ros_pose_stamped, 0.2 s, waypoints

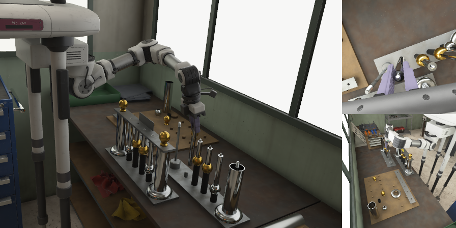R 577 -349 1044, 25 -5 -97, -22 -97 0, 18. Base. Camera -270 -1229 1563, 59 72 -36, 79 -60 9
pose: {position: {x: 0.5770, y: -0.3491, z: 1.0444}, orientation: {x: 0.985, y: -0.111, z: 0.128, w: 0.013}}
gripper: {position: 0.0182}
base: {forward: 0.0000, left: 0.0000, turn_left: 0.000}

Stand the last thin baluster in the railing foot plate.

pose: {position: {x: 0.5708, y: -0.3571, z: 1.0444}, orientation: {x: 0.986, y: -0.110, z: 0.128, w: 0.014}}
gripper: {position: 0.0000}
